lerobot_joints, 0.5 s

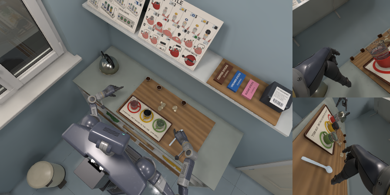R joints 90 73 -93 104 112 -50 -82, 458 -277 950, 47 7 -88, 24 95 20, 71, tips 16 -12 123, 16 105 124, 6 43 74, -10 40 66, -21 39 60. L joints 87 7 -37 107 79 -74 -64, 456 342 952, 66 -24 -71, -66 24 -71, 72, tips 15 12 123, 15 -105 124, 6 -44 74, -10 -40 66, -22 -39 60. Torso joints 568. Base. Camera -5 -210 2347, 37 22 -91, 60 -80 5
{"right_j1.pos": 89.9, "right_j2.pos": 73.4, "right_j3.pos": -92.7, "right_j4.pos": 104.4, "right_j5.pos": 111.5, "right_j6.pos": -50.0, "right_j7.pos": -81.6, "right_grip.pos": 74, "right_thumb_x.pos": 15.5, "right_thumb_y.pos": -12.3, "right_thumb_z.pos": 123.0, "right_index_x.pos": 15.7, "right_index_y.pos": 104.9, "right_index_z.pos": 123.9, "right_middle_x.pos": 6.4, "right_middle_y.pos": 43.4, "right_middle_z.pos": 73.9, "right_ring_x.pos": -9.8, "right_ring_y.pos": 40.2, "right_ring_z.pos": 66.1, "right_little_x.pos": -21.0, "right_little_y.pos": 39.0, "right_little_z.pos": 59.6, "left_j1.pos": 87.3, "left_j2.pos": 6.7, "left_j3.pos": -36.6, "left_j4.pos": 106.7, "left_j5.pos": 78.6, "left_j6.pos": -74.2, "left_j7.pos": -64.4, "left_grip.pos": 75, "left_thumb_x.pos": 15.0, "left_thumb_y.pos": 12.3, "left_thumb_z.pos": 123.0, "left_index_x.pos": 15.0, "left_index_y.pos": -105.5, "left_index_z.pos": 123.7, "left_middle_x.pos": 6.4, "left_middle_y.pos": -43.9, "left_middle_z.pos": 73.8, "left_ring_x.pos": -10.0, "left_ring_y.pos": -40.2, "left_ring_z.pos": 65.9, "left_little_x.pos": -21.6, "left_little_y.pos": -38.8, "left_little_z.pos": 59.6, "t1.pos": 567.6, "forward.pos": 0.0, "left.pos": 0.0, "turn_left.pos": 0.0}

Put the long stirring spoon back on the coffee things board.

{"right_j1.pos": 88.8, "right_j2.pos": 82.3, "right_j3.pos": -87.9, "right_j4.pos": 99.4, "right_j5.pos": 125.4, "right_j6.pos": -53.6, "right_j7.pos": -52.3, "right_grip.pos": 74, "right_thumb_x.pos": 15.5, "right_thumb_y.pos": -12.6, "right_thumb_z.pos": 123.3, "right_index_x.pos": 15.9, "right_index_y.pos": 105.1, "right_index_z.pos": 124.1, "right_middle_x.pos": 6.4, "right_middle_y.pos": 43.4, "right_middle_z.pos": 74.0, "right_ring_x.pos": -9.9, "right_ring_y.pos": 40.3, "right_ring_z.pos": 66.3, "right_little_x.pos": -20.8, "right_little_y.pos": 38.9, "right_little_z.pos": 59.5, "left_j1.pos": 87.4, "left_j2.pos": 6.5, "left_j3.pos": -36.6, "left_j4.pos": 106.7, "left_j5.pos": 78.6, "left_j6.pos": -74.2, "left_j7.pos": -64.6, "left_grip.pos": 75, "left_thumb_x.pos": 15.1, "left_thumb_y.pos": 12.6, "left_thumb_z.pos": 123.0, "left_index_x.pos": 15.0, "left_index_y.pos": -105.8, "left_index_z.pos": 124.0, "left_middle_x.pos": 6.5, "left_middle_y.pos": -44.0, "left_middle_z.pos": 73.5, "left_ring_x.pos": -10.0, "left_ring_y.pos": -40.6, "left_ring_z.pos": 65.4, "left_little_x.pos": -21.3, "left_little_y.pos": -38.8, "left_little_z.pos": 59.7, "t1.pos": 568.5, "forward.pos": 0.0, "left.pos": 0.2, "turn_left.pos": 0.0}
